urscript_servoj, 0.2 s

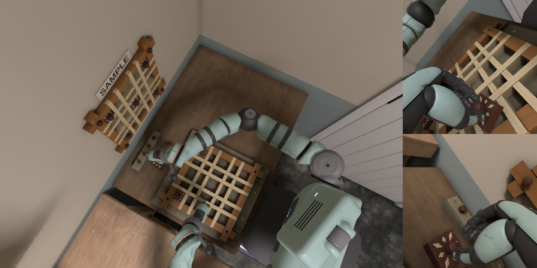R joints 92 31 -65 76 75 -80 75, 657 8 60, 4 1 -100, 96 26 4, 24, tips 13 21 105, 18 57 105, 3 58 106. L joints 70 68 -44 130 118 -73 9, 395 94 98, 1 -5 -100, -7 100 -5, 11, tips 12 -26 105, 18 -51 106, 3 -49 105. Torso joints 169. Base. Camera 410 89 1091, 13 -25 -96, -88 -48 0
servoj([1.6056, 0.5436, -1.1362, 1.3252, 1.3029, -1.3987, 1.3133]) # right
rq_move(179) # right
set_thumb([0.013, 0.021, 0.105]) # right
set_index([0.018, 0.057, 0.105]) # right
set_middle([0.003, 0.058, 0.106]) # right
servoj([1.2238, 1.1908, -0.7727, 2.2687, 2.0659, -1.2733, 0.1502]) # left
rq_move(220) # left
set_thumb([0.012, -0.026, 0.105]) # left
set_index([0.018, -0.051, 0.106]) # left
set_middle([0.003, -0.049, 0.105]) # left
set_torso([0.169])
set_base([0.000, 0.000, 0.0000])

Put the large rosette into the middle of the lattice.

servoj([1.6052, 0.5440, -1.1363, 1.3262, 1.3016, -1.3983, 1.3137]) # right
servoj([1.2104, 1.1831, -0.7618, 2.3125, 2.1751, -1.3094, 0.0288]) # left
rq_move(255) # left
set_thumb([0.013, -0.030, 0.104]) # left
set_index([0.018, -0.048, 0.105]) # left
set_middle([0.003, -0.048, 0.105]) # left
set_base([0.000, 0.000, -0.0001])
